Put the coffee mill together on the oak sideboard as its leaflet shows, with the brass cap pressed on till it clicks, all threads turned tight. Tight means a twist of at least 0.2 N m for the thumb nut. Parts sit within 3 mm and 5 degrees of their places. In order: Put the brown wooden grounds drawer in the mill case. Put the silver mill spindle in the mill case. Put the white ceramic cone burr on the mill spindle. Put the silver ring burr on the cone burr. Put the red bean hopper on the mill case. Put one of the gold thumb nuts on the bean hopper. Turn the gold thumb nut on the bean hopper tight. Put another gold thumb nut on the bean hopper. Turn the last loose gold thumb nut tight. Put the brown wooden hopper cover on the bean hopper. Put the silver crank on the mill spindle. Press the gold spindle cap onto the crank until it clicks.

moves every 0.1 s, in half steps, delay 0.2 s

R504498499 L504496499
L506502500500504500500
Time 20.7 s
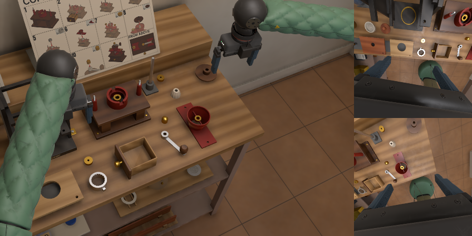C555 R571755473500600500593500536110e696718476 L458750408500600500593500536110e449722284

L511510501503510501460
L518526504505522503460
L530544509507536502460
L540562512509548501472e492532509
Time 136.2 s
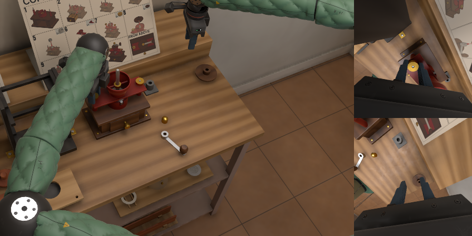C555 R543776515500600500481500598036e656691461 L470788459500600500552500585026e450727333

L504494499498612501500
L504494499500614500500e502514518
L504494499500614500500
L504494499500616500500e503506514
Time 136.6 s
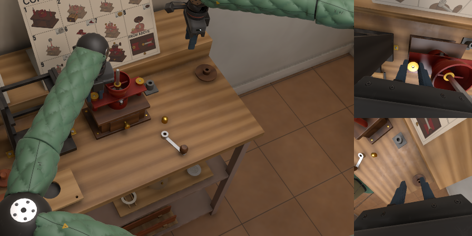C555 R543776515500600500481500598036e656691461 L470788459500600500598500520026e450729334

L504494499499612498500
L504494499500602500510
L504494499500554500509
L504496499500494500500
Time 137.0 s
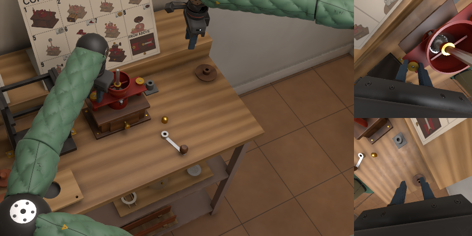C555 R543776515500600500481500598036e656691460 L470788459500600500587500451026e450730334

L502498499500440500500e505494515
L502498499500404500500
L502494499500388500500
L503496497500388500500e504498518
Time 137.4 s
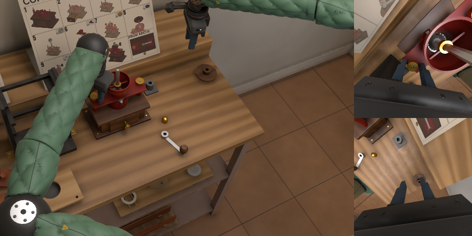C555 R543776515500600500481500598036e656691460 L470788459500600500596500473035e450730334

L503496497500386500500
L504496499500386500500e505492515
L502498499500388500500
L502494499500386500500
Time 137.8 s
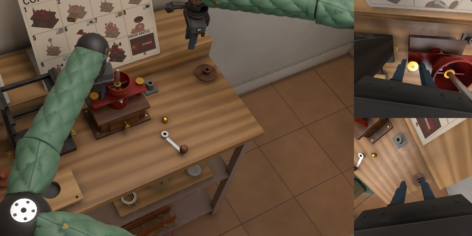C555 R543776515500600500481500598036e656691461 L470788459500600500586500551035e450728334

L501496497500384500500e504494513
L502496499501384502500
L504496499501388502500
L504496499500388500500e504496513
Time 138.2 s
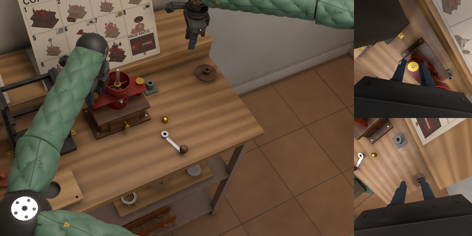C555 R543776515500600500481500598036e656691461 L470788459500600500531500595035e450727334

L501496497500386500500
L502494499500396500482
L504498499500446500500
L504496499500506500500e503502516
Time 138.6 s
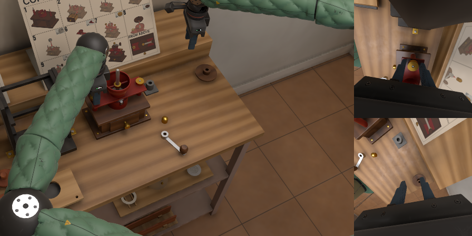C555 R543776515500600500481500598036e656691461 L470788459500600499445501584034e451725334

L504496499500560500500e503504514
L504496499500596500500
L504496499500614500500e501516515
L504496499500614500500
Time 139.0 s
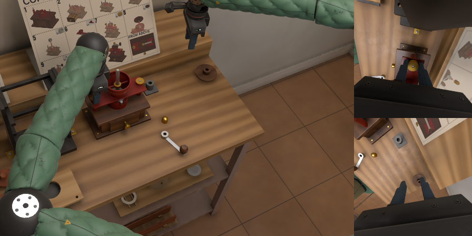C555 R543776515500600500481500598036e656691461 L470788459500600499464501593025e451725334

L504496499500612500500e501514516
L504496499500612500500
L504496499500614500500e501514516
L504496499499614498500
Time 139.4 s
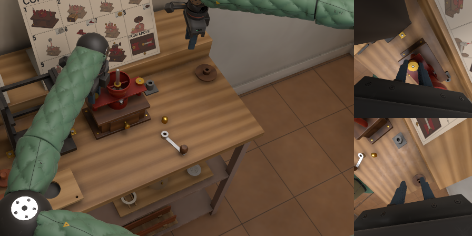C555 R543776515500600500481500598036e656691461 L470788459499600500552501585025e450728334

L504496499499612498500e502512518
L504496499500612500500
L504496499500616500500e503506514
L504496499500614500500
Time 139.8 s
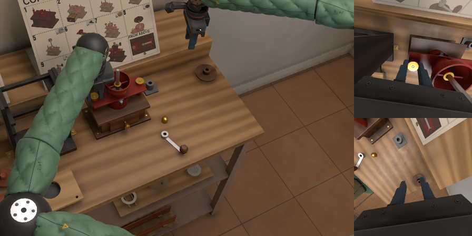C555 R543776515500600500481500598036e656691461 L470788459500600500598500520025e450729334

L504496499500614500500
L504496499499606498500e501514516
L504496499500570500500
L504496499500526500500
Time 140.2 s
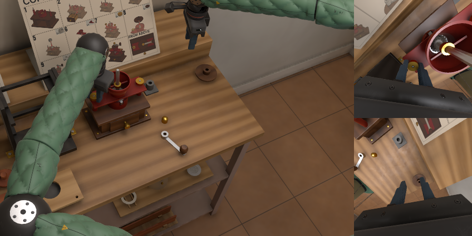C555 R543776515500600500481500598036e656691460 L470788459500600500587500451025e450731334

hold
hold
L504496499500484500510
L504496499500466500509
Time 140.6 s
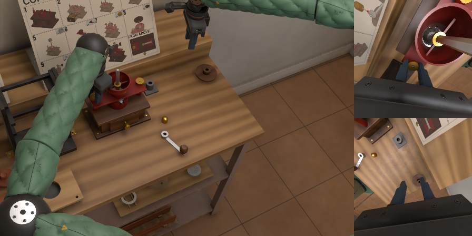C555 R543776515500600500481500598036e656691461 L470788459500600500575500434025e450731334

L504496499500434500500e504502518
L502498499500404500500
L502496499500388500500e506492517
L501496497500386500500
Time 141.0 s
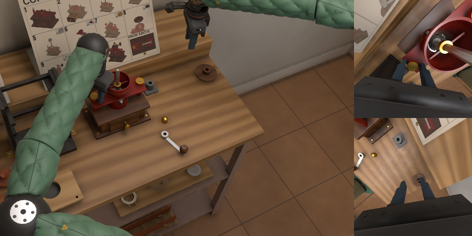C555 R543776515500600500481500598036e656691461 L470788459500600500596500473035e450731334

L504494499500386500500
L504498499500388500500e504500518
L504496499500386500500
L502496499500384500500e505492515
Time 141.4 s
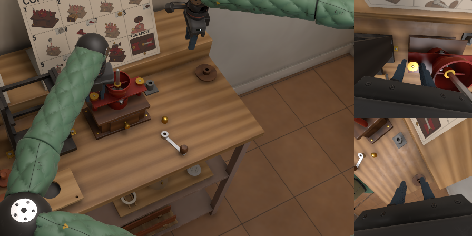C555 R543776515500600500481500598036e656691461 L470788459500600500586500550034e450729334

L501496497501384502500
L502494499501388502500e505494515
L503496497500388500500
L502496499502386499500e505494515
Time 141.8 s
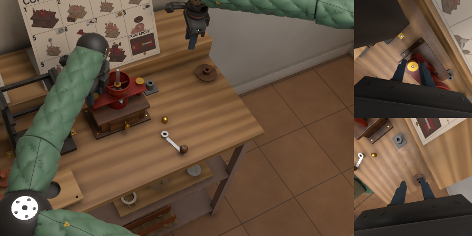C555 R543776515500600500481500598036e656691461 L470788459500600499531501595034e450727334

L501496497500386500500
L504494499501396502483
L504496499500446500500
L504498499500506500500e503502516
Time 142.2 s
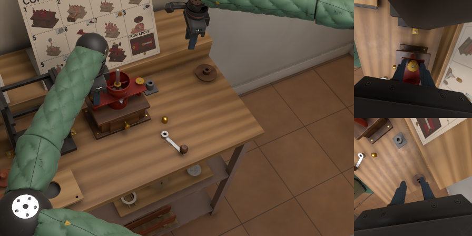C555 R543776515500600500481500598036e656691461 L470788459500600499453501588034e451725334

L504498499500562500500e503504516
L504498499500596500500
L504498499500610500500e501516515
L504498499500614500500
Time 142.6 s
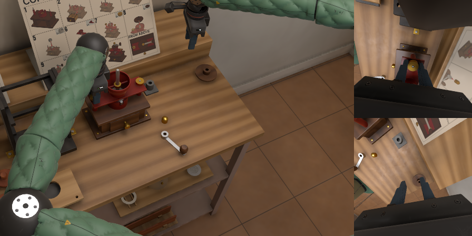C555 R543776515500600500481500598036e656691461 L470788459500600500474500596026e451726334

L504498499500614500500e501514516
L504498499500616500500
L504498499500614500500e501514516
L504496499500614500500
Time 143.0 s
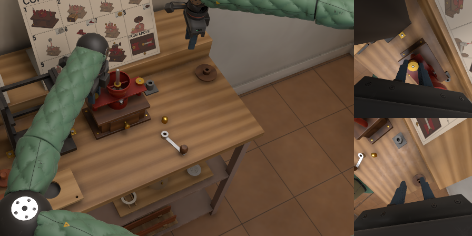C555 R543776515500600500481500598036e656691460 L470788459500600500553500585026e450728334

L504496499500614500500e501512516
L504496499498614501500
L504496499498614501500e502512518
L504496499500614500500
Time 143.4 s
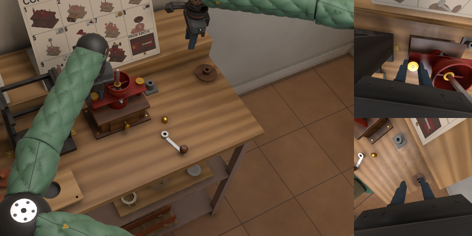C555 R543776515500600500481500598036e656691460 L470788459500600500598500520026e450729334

L504496499500614500500e502512518
L504496499500604500510
L504498499500554500508
L504498499500494500500
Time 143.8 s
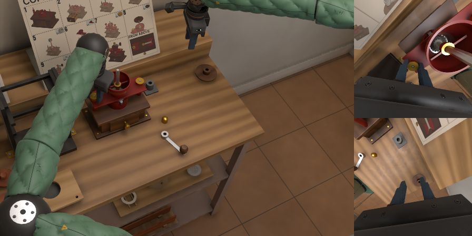C555 R543776515500600500481500598036e656691461 L470788459500600500587500451026e450731334

L504496499500438500500e505494515
L502496499500404500500
L502494499500390500500
L502496499500386500500e504500518
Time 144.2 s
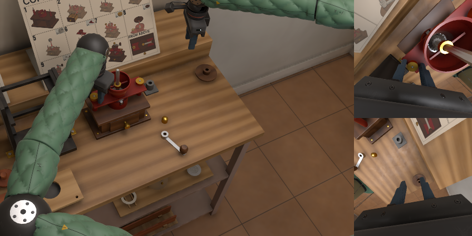C555 R543776515500600500481500598036e656691461 L470788459500600500596500472034e450730334

L501496497500388500500
L503496497500384500500e505492515
L503498497500386500500
L504494501500388500500e506494517
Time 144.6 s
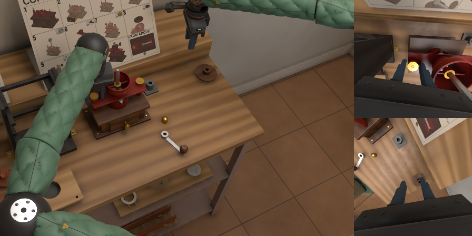C555 R543776515500600500481500598036e656691461 L470788459500600500591500542034e450729334

L502496499500386500500
L502496499501386502500e505494515
L501498497501384502500
L504494499501386502500e505494515
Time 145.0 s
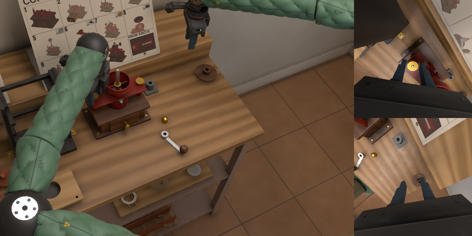C555 R543776515500600500481500598036e656691460 L470788459500600499522501598034e450727334

L501496497500388500500
L502494499502394499500e505492515
L504498499500432500500
L504496499
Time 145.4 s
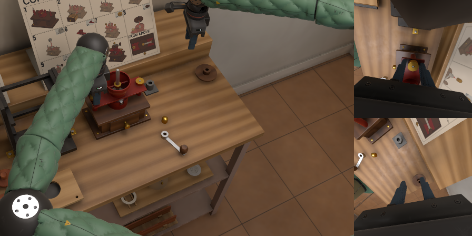C555 R543776515500600500481500598036e656691460 L470788459500600499453500588034e451726334

L504496499500496500500
hold
L502496499500502500483
L501496497501514502500
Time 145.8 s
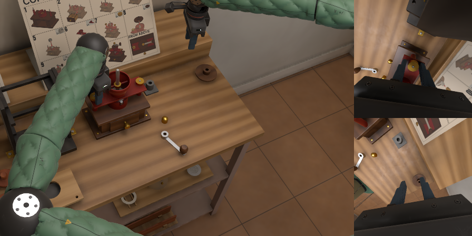C555 R543776515500600500481500598036e656691461 L470788459500600499435501576034e451724334

L502496499501534502500
L504496499500568500500
L504496499500596500500e501514515
L504496499500610500500
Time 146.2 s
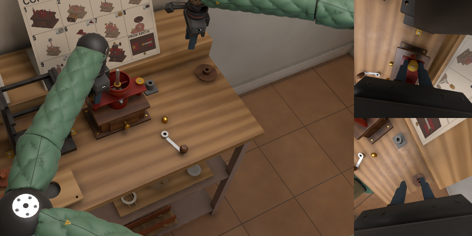C555 R543776515500600500481500598036e656691460 L470788459500600500456500590026e451726334

L504496499500612500500e501512516
L504496499500612500500
L504496499500616500500e501514516
L504496499499616498500
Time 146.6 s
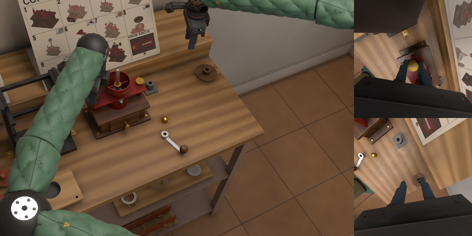C555 R543776515500600500481500598036e656691461 L470788459500600500534500594025e450727334

L504496499498612501500e503512520
L504496499500612500500
L504496499500614500500e503506514
L504494499500614500500
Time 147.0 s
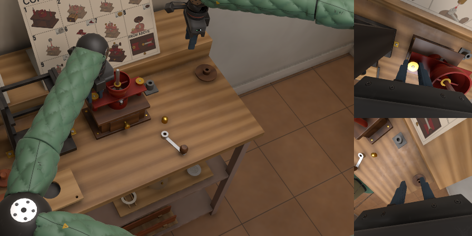C555 R543776515500600500481500598036e656691461 L470788459500600500592500540025e450729334

L504494499500612500500
L504494499500614500500e502514518
L504494499498604501510
L504496499498554501509
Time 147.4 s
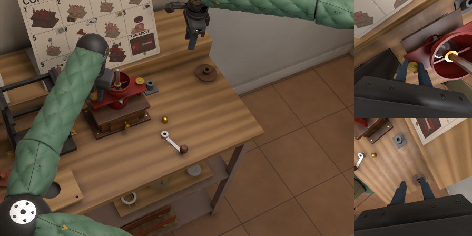C555 R543776515500600500481500598036e656691460 L470788459500600500595500470025e450730333

L504496499500492500500
L502498499500438500500e504500518
L501498497500406500500
L502496499500390500500e505492515
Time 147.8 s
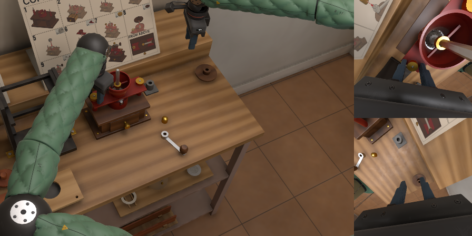C555 R543776515500600500481500598036e656691460 L470788459500600500589500454034e450731334

L502496499500386500500
L504494499500386500500
L503496497500386500500e504496511
L503496497501386502500
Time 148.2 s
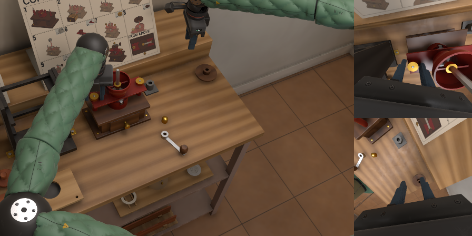C555 R543776515500600500481500598036e656691461 L470788460500600499597500523034e450729334

L502494499501386502500
L502498499500384500500e505494515
L502498499500386500500
L504496499501388502500
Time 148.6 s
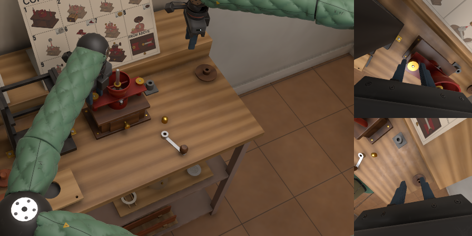C555 R543776515500600500481500598036e656691460 L470788459500600499541500591034e450727334

L504496499501386502500e504500518
L501496497502384499500e504494513
L501494497502396499483
L504496499500446500500
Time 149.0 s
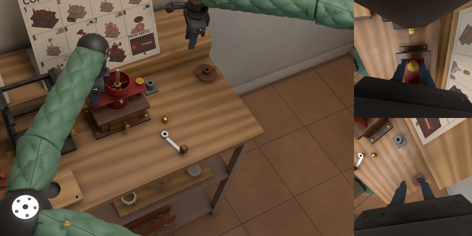C555 R543776515500600500481500598036e656691460 L470788459500600500462500592034e451725334

L504496499500506500500
L504496499500562500500e501510516
L504496499500596500500
L504496499500612500500e501512516
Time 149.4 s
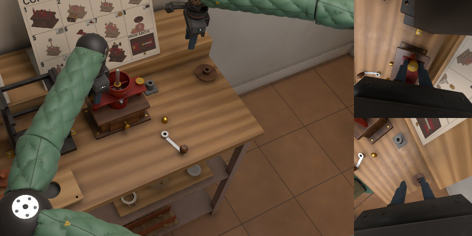C555 R543776515500600500481500598036e656691460 L470788459500600500456500590026e451726334

L504496499500614500500
L504496499500616500500e502512518
L504496499500616500500
L504496499500614500500e501514516
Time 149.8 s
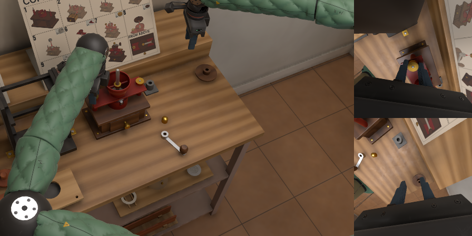C555 R543776515500600500481500598036e656691461 L470788459500600500534500594026e450727334

L504496499500612500500
L504496499500616500500e502512518
L504496499500616500500
L504496499500616500500e503506514
